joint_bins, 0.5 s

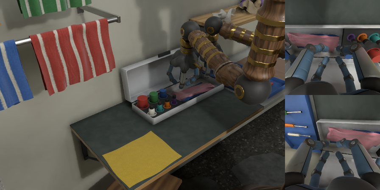R joints -18 3 -8 101 -16 -96 -23, 582 -97 893, 23 -20 -95, 71 71 2, 40, tips 0 -30 179, 29 0 179, 0 29 179, -29 0 179. L joints -50 2 33 104 -2 -93 -29, 583 82 892, 20 -5 -98, -68 71 -18, 40, tips 0 30 179, 30 0 179, 0 -30 179, -29 0 179. Torso joints 568. Base. Camera -261 929 1541, 70 -50 -52, -60 -80 -5

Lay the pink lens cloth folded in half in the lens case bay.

128 128 128 127 128 128 128 52 128 128 128 128 128 128 128 128 128 128 128 128 128 129 128 127 129 127 127 53 128 128 128 128 128 128 128 128 128 128 128 128 128 128 128 128
